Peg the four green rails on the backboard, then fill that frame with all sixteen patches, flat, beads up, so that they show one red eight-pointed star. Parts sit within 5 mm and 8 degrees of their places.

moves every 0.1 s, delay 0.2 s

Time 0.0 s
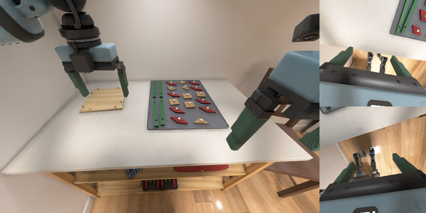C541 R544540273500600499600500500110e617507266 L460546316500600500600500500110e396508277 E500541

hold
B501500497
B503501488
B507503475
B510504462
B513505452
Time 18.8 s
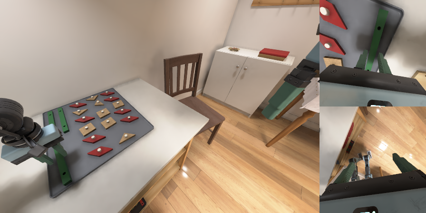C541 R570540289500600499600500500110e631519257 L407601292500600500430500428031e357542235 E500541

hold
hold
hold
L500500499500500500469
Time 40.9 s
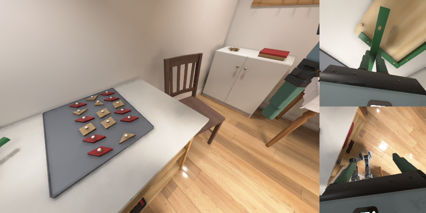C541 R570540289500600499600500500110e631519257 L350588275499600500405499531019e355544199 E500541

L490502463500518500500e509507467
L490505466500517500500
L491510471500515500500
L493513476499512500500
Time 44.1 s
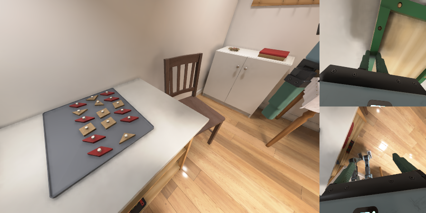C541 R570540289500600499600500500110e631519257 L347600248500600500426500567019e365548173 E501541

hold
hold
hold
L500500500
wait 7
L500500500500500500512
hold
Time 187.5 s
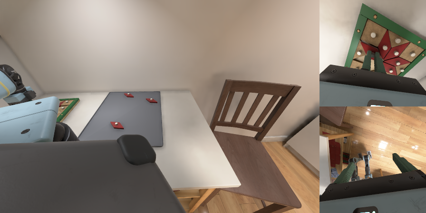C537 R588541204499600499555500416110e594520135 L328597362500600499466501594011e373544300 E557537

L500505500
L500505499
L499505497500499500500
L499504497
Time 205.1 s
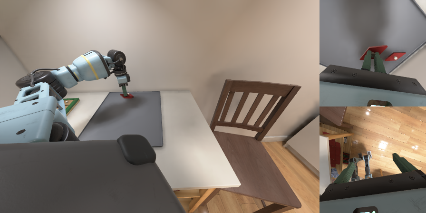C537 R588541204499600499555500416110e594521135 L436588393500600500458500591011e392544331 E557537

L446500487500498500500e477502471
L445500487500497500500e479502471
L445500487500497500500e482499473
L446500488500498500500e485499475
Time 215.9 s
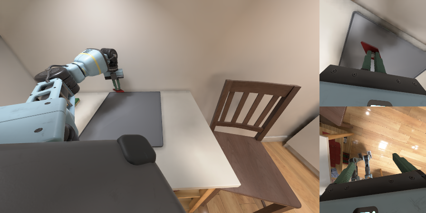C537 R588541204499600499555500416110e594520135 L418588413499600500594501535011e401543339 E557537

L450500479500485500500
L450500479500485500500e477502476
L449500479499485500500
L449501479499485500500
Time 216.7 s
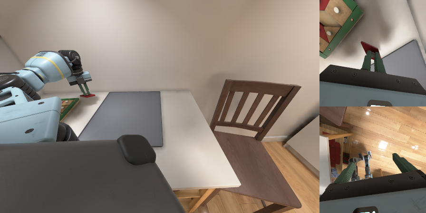C537 R588541204499600500555500416110e594521135 L377587395500600499571501571011e382542319 E557537

L452503481500486501500e493499489
L456506482500487500500e496500491
L463510484500489500500e497502496
L470513488500491501500e499506497
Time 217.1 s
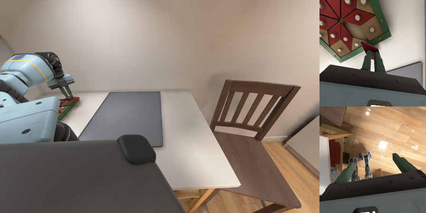C537 R588542204499600499555500416110e594521135 L354589386500600499552501586011e379543314 E557537

L479512492500494501500e500506498
L487509495500496500500e500502501
L493505497e501501499
L498503499500499500500
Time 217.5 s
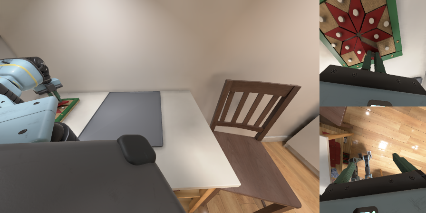C537 R588541204499600500555500416110e594520135 L344593381500600499543501590011e379544313 E557537

hold
hold
hold
hold
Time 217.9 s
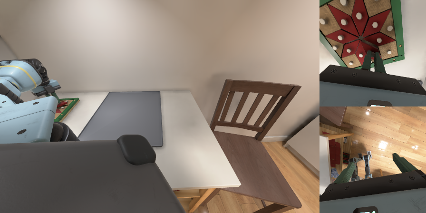C537 R588541204499600500555500416110e594520135 L343594381500600499542501591011e379544313 E557537

hold
L500501500
L499503500
L499505500
L500506500
L500506500
L500506500
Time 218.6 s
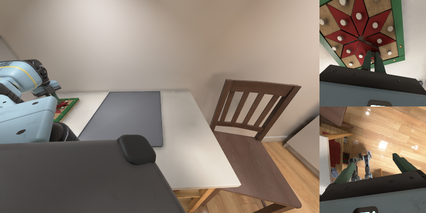C537 R588541204499600499555500416110e594520135 L343596381500600499542501591011e379545313 E557537

L500505500
L500505500
L501505500
L501504500
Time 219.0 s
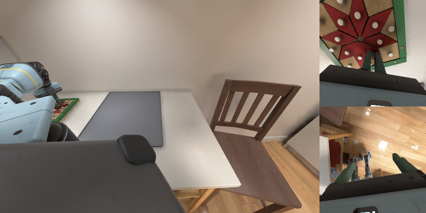C537 R588541204499600499555500416110e594520135 L343598381500600499542501591011e379546313 E557537

hold
L500501500
hold
hold
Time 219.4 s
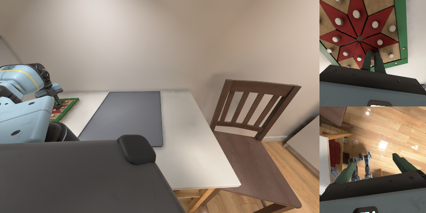C537 R588541204499600499555500416110e594520135 L343600381500600499542501591011e379547313 E557537

L500500500500500500516
hold
hold
hold
hold
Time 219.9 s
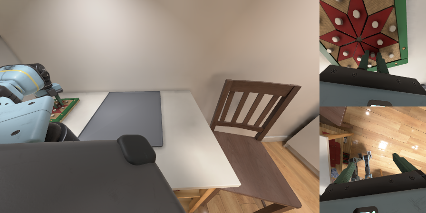C537 R588541204499600499555500416110e594520135 L343600381500600499542501591027e379547313 E557537

L500497500
L500494500
L502486500
L505477500
L508471500
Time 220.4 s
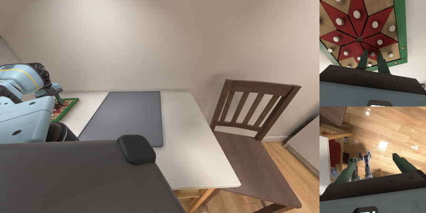C537 R588541204499600499555500416110e594520135 L343598381500600499542501591027e379545313 E557537

L510468500
L510467500e500490497
L507468500501500499500e500488500
L504468500e502486502
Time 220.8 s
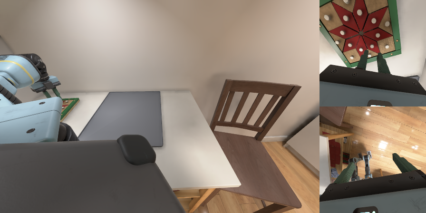C537 R588541204499600499555500416110e594520135 L347585381499600499542501591027e378540312 E557537

L501468499500500500500
L501469500
L500471500e507477506
L500477500
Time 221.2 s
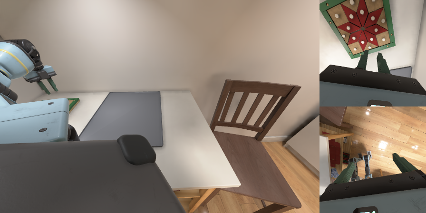C537 R588541204499600499555500416110e594521135 L348570381500600500542500591027e380533313 E557537

L499485500
L500494500
L500499500
hold
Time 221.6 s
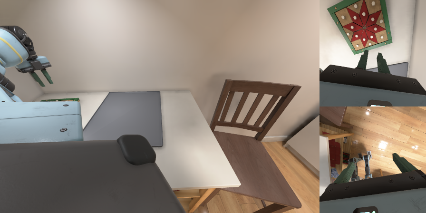C537 R588541204499600500555500416110e594520135 L348562381500600500542500591027e382527314 E557537

hold
hold
hold
hold
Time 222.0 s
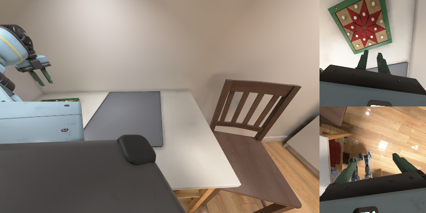C537 R588541204499600500555500416110e594520135 L348562381500600500542500591027e382527314 E557537

hold
hold
hold
hold
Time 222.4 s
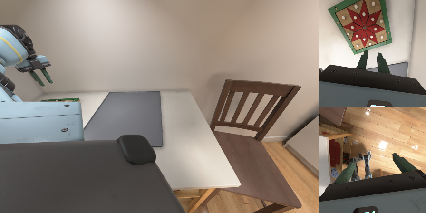C537 R588541204499600499555500416110e594520135 L348562381500600500542500591027e382527314 E557537

done
